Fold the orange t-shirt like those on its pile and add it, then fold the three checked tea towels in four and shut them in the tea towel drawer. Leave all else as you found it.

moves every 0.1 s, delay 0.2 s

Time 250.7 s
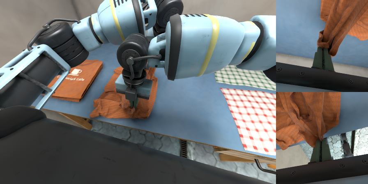C554 R497585294497599487597499475003e572518282 L525565358512590542403500526004e447534317 E514554

B509463492
B509462492
B509461493
B509461493
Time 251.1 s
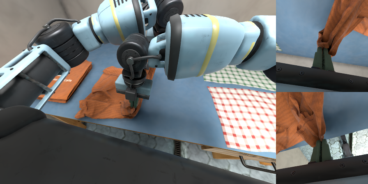C554 R497585294497599487597499475003e571518282 L525565358511590542403500525004e447534317 E514554

B509462493
B509463492
B509465493
B508466493
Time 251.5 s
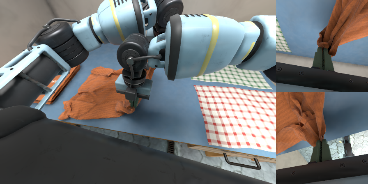C554 R497585294497599487597499475003e571518282 L525565358511590542403500525004e446534317 E514554

B508468494
B507471494
B506475495
B505478496
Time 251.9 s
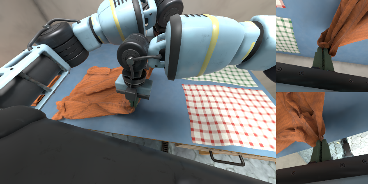C554 R497585294497599487597499475003e571518282 L525565358511590542403500525004e446534317 E514554

B505481496
B504485497
B503489498
B502493499
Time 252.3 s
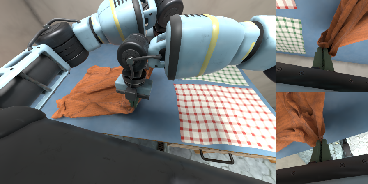C554 R497585294497599487597499475003e571518282 L525565358511590542403500525004e446534317 E514554

hold
hold
hold
hold
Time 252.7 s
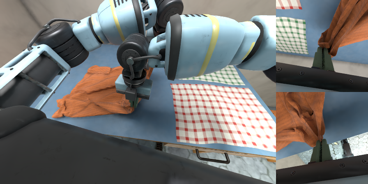C554 R497585294497599487597500475003e571518282 L525565358511590542403500525004e446534317 E514554

hold
hold
hold
hold
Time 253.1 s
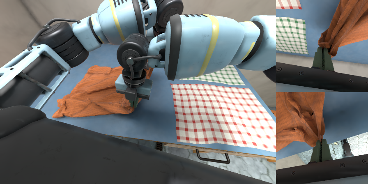C554 R497585294497599487597499475003e571518282 L525565358511590542403500525004e446534317 E514554

hold
R500502497501500503500 L501505503500500501500
R499505494501500505500 L501511507501500502500
R499508491502499508500 L502517510501499503500
R499510489502499510500 L502521512501499503500
R500511488502499511500 L503523513501499504500
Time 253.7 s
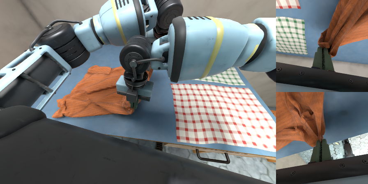C554 R497586293494599488597503475003e574519282 L525567359510590543403499525004e447535317 E514554

R500511488502499512500 L503523513501499504500
R501511489503499512500 L504522512502499504500
R501512489503499511500 L504523511502499503500
R501512490502498511500 L505523511502499503500
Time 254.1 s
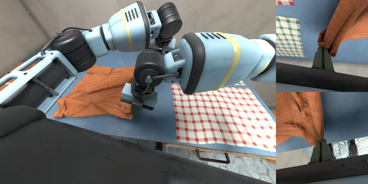C554 R496590288478597491595519477003e583524281 L526577365504590544403493523004e452539316 E514554

R501512490502498512500 L505523511502498502500
R502512490502498512500 L506523510502498502500
R503512490502498512500 L507523510502498501500
R503513490502498512500 L507522510502498501500
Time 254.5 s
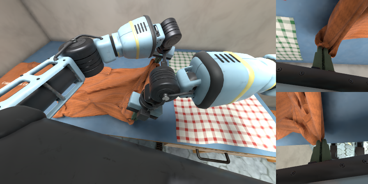C554 R497595284462592494591536480003e592531278 L528587369499589546403489521004e458543314 E514554

R503513490502498512500 L508523509502498501500
R504513490502497512500 L509523508503499501500
R505513491502498512500 L509522507503499501500
R504511492502498510500e517516486 L508517506503499501500
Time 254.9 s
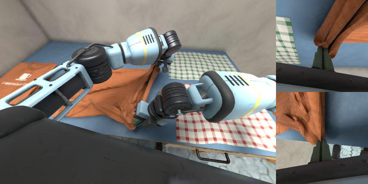C554 R498601280447585495584552484003e602541273 L531597373496588547402487517004e465548311 E514554

R503508494501499507500 L506512505502499501500
R501504496500499503500
hold
R499500499
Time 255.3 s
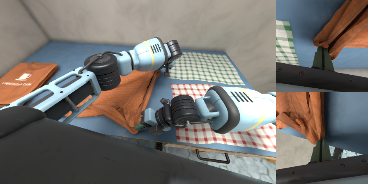C554 R500605277435576497576564488003e609548267 L534605376494587550402484515004e473551308 E514554

hold
L500499502
hold
R500499498500499500527 L500499502500500500526
R503498497 L502498503
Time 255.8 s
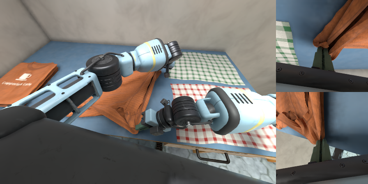C554 R500606277435576496576564488003e609548267 L535605376494586550402484515004e474551307 E514554

R506496497499499500528 L503496503501500499524
R508495499 L503496501
R508495500500500499503 L501495500500500499503
R508495500500500498500 L501494500500500499500
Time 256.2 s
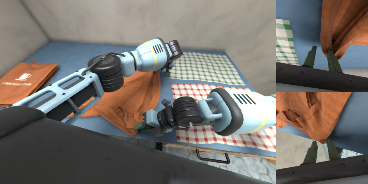C554 R501605276435576496576565489032e611548266 L535605377494586550402484515032e475551306 E514554

R508495499 L501493500500500499500
R508495499499500499500 L500492500500500499500
R509495499499500499505 L500491500500500499505
R508495499500500498500 L500490500499500498500
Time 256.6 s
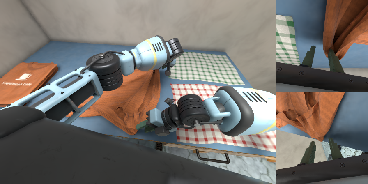C554 R505603275436577495577563489035e613546264 L536602377495586550402486515035e474550307 E514554

R508494499500499498500 L499489499499499498500
R510493501501497497500 L492489498499496499500
R514492502502495495500 L484489497498494498500
R519489503504492492500 L474487495496491497500e471493513
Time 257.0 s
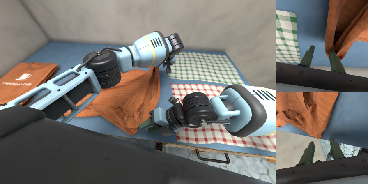C554 R508600275438578495578561489040e616544262 L536598377497587549402488514040e472548308 E514554

R523487504504490489500 L467485494494489497500e467491513
R525486505504490489500 L465484493494488497500e466492511
R525487504504490489503 L464484492494487496503
R525488504504489489500e500479497 L463485492494487497500
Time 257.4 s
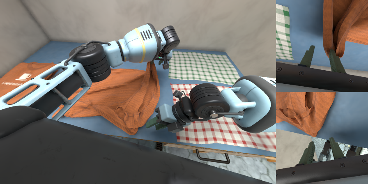C554 R516596276448585492585553500040e617537260 L526592374494589544400492503040e462545313 E514554

R524488505504489489500 L463486492494488497500
R525488505505489489500 L462487492494488497500
R525489505505490489500 L461488492495487496500
R524490505504490489500 L461490492495487496500
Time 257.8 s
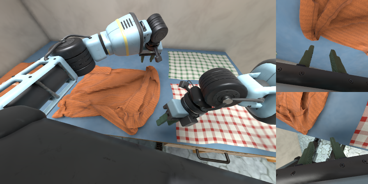C554 R527590278463593491591538517043e618529258 L510585371492593536401497485043e447543317 E514554

R523492505504489489500 L460492492494488497500
R523492505504489492500 L460493492495487497500
R523493505503488495500 L459494491496486497500e465499497
R522493505502488497500 L458494491496485497500e464499495
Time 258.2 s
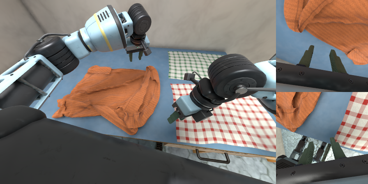C554 R537586280480598492592521533043e619523256 L493581368491596527406500467043e432544318 E514554

R521493505502488497500 L457494492497485497500e462493493
R520493505502487498500 L456495492497485497500e461490491
R520493505502487498500 L456494492497485497500
R521493505502488498500 L456495491497485497500
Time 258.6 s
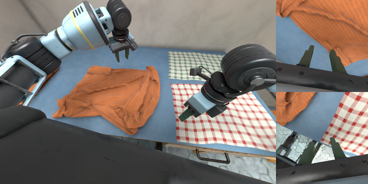C554 R547583282487599493585515550043e622522252 L475578364491598520415503447043e416543315 E514554

R521493505502488498500e507495488 L455495491497485497500
R520494505502487498500e506498490 L453496491497485497500
R520494505502487498500e506499490 L453496490497485497500
R520495505502488498500 L452497490497485497500
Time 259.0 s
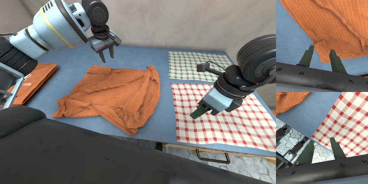C554 R556579284491599494575511565043e625521247 L456576360492599514429504429043e400541310 E514554

R520495505502488498500 L452497490497485497500
R519496505502487498500 L451497491497485497500
R519496505502487498500 L451497491497485497500
R519497506502488498500 L450498490497485497500
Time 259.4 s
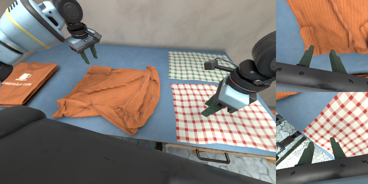C554 R564577286494600495561507579043e628521242 L435574356494599508447504415043e385542301 E514554

R519497505502488498500 L449498489498485497500
R519498505502487498500 L448498489498485497500
R518498505502488498500 L450499490497485498500
R514499504502491499500 L460500492498488498500
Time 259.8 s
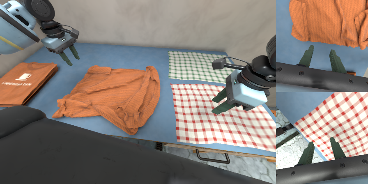C554 R572576288498600497545504589043e630523239 L414573351497600504467503405043e373541290 E514554

R509500503501494499500 L473500495499493499500
R505500501 L487500498499497500500
R501500501500499500500
L500500500500500500500
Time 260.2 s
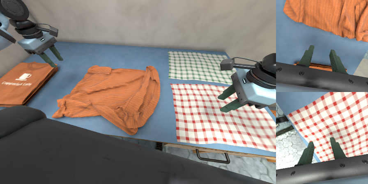C554 R578575290500600499532501595043e632524236 L397573348500600501484501401043e366541281 E514554

R500500500
hold
hold
L501501500
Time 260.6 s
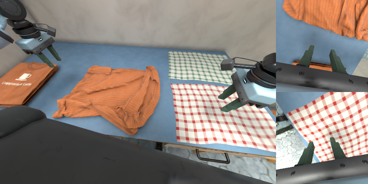C554 R579575290500600499531501595043e632524236 L396573348500600500485500401043e365540281 E514554

R500500499
L501500500
hold
hold
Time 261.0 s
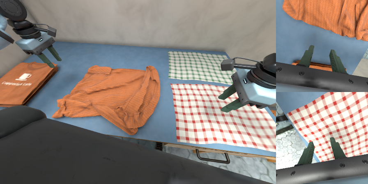C554 R579575290500600499532501595043e632524235 L396573348500600500485500401043e365541281 E514554

hold
B500499501
B500498504
B499496507
B498495511
R500500500 L500500500 B498494513
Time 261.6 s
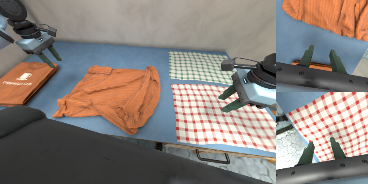C554 R579575290500600499532501595043e632524235 L396573348500600500485500401043e366541281 E514554

B498493515
B498493516
B498493516
B499494514
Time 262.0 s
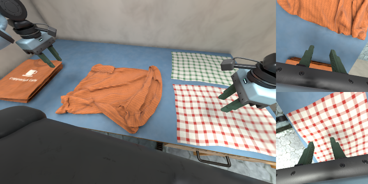C554 R579575290500600499532501595043e632524235 L396573348500600500485500401043e366541282 E514554

B499495512
B499496509
B499497505
hold
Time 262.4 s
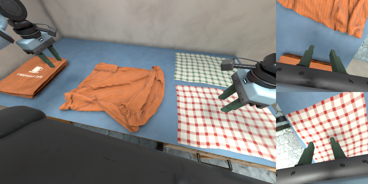C554 R579575290500600499532501595043e632524235 L396573348500600500485500401043e366541281 E514554

B500500501
hold
B500499502
hold
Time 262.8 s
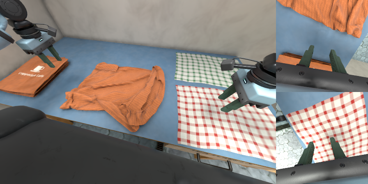C554 R579575290500600499532501595043e632524235 L396573348500600500485500401043e366541281 E514554

B499499503
B499498503
B499498504
B500498505
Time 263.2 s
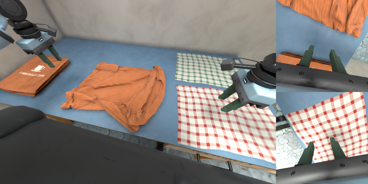C554 R579575290500600499532501595043e632524235 L396573348500600500485500401043e366541281 E514554

B500498505
B499497505
B499497506
B499497507
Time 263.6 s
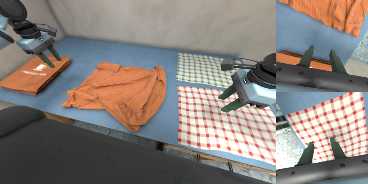C554 R579575290500600499532501595043e632524235 L396573348500600500485500401043e366541281 E514554

B499497507
B499497507
B499497508
B499496508
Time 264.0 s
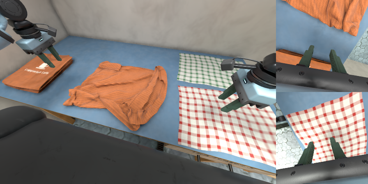C554 R579575290500600499532501595043e632524235 L396573348500600500485500401043e366541281 E514554

B499496508
B499496508
B499496509
B499496509
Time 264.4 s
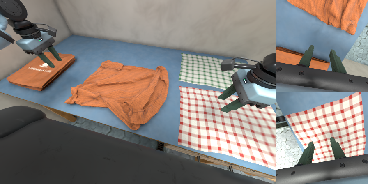C554 R579575290500600499532501595043e632524235 L396573348500600500485500401043e366541281 E514554

B499496509
B499496509
B499496509
B499496509
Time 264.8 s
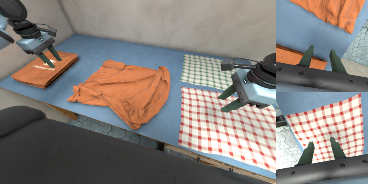C554 R579575290500600499532501595043e632524235 L396573348500600500485500401043e366541281 E514554

B498496509
B498496509
B499496509
B499496509
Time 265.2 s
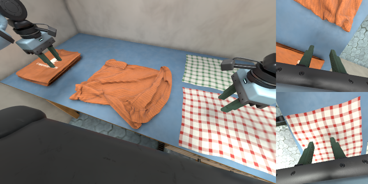C554 R579575290500600499532501595043e632524235 L396573348500600500485500401043e366541281 E514554

B499496508
B499496508
B499496508
B499497508
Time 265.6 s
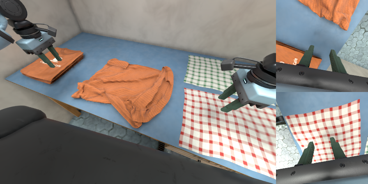C554 R579575290500600499532501595043e632524235 L396573348500600500485500401043e366541281 E514554

B499497507
B499497506
B499497506
B499497506
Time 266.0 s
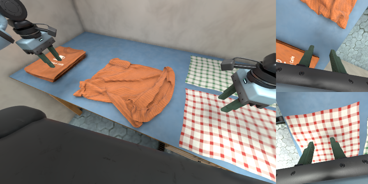C554 R579575290500600499532501595043e632524235 L396573348500600500485500401043e366541281 E514554

B500497506
B500498505
B499498504
B499498504
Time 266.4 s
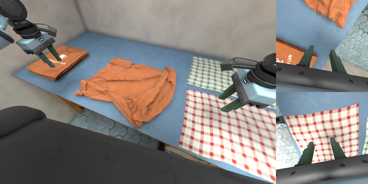C554 R579575290500600499532501595043e632524235 L396573348500600500485500401043e366541281 E514554

B500499503
B500499503
hold
B500499502
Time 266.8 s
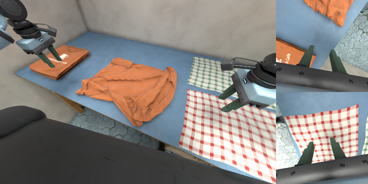C554 R579575290500600500532501595043e632524236 L396573348500600500485500401043e365541281 E514554

hold
B499499502
B498496509
B497490522
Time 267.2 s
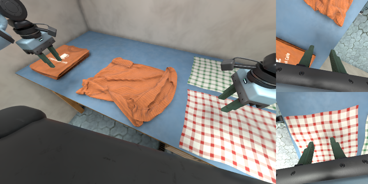C554 R579575290500600499532501595043e632524236 L396573348500600500485500401043e366541281 E514554

B496483536
B495478548
B494473558
B493469567
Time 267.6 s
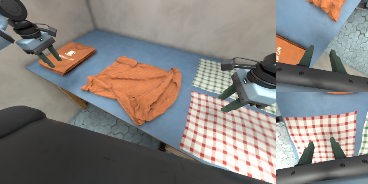C554 R579575290500600499532501595043e632524233 L396573348500600500485500401043e366541284 E514554

B492466573
B492465575
B492465575
B493466573
